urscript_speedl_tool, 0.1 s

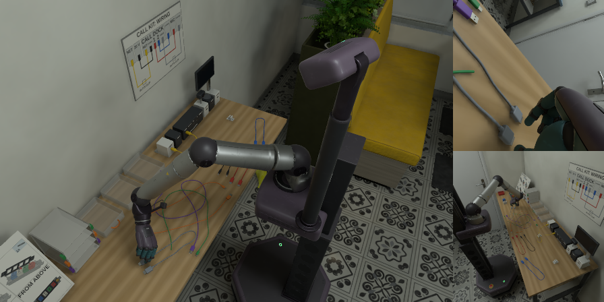R -316 1247 645, -38 86 -33, 63 -2 -78, 17, tips 15 24 124, 15 69 125, 7 43 74, -10 41 66, -21 39 60. Base. Camera 2112, 0 72 70, 100 0 0

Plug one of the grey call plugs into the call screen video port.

speedl(in_tool([0.028, 0.004, 0.038, 0.00, 0.00, 0.00]), a=5)
rq_move(211)
set_thumb([0.000, 0.000, 0.000])
set_index([0.000, 0.000, 0.000])
set_middle([0.000, 0.000, 0.000])
set_ring([0.000, 0.000, 0.000])
set_little([0.000, 0.000, 0.000])
set_base([0.000, 0.000, 0.00])
